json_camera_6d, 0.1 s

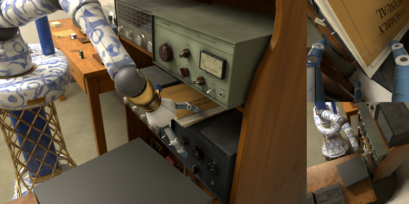R 80 86 825, 55 54 64, 75 1 -66, 142, tips 0 -82 147, 71 42 146, -71 41 147. Camera 608, -3 -87 -50
{"arm": {"position": [0.080, 0.086, 0.825], "rotation": [0.359, -0.841, 0.406, 0.754, 0.005, -0.656], "gripper": 0.142, "thumb": [0.000, -0.082, 0.147], "index": [0.071, 0.042, 0.146], "middle": [-0.071, 0.041, 0.147]}}

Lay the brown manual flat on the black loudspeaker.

{"arm": {"position": [0.061, 0.085, 0.829], "rotation": [0.358, -0.840, 0.407, 0.757, 0.007, -0.653], "gripper": 0.142, "thumb": [0.000, -0.082, 0.147], "index": [0.071, 0.041, 0.147], "middle": [-0.071, 0.041, 0.147]}}
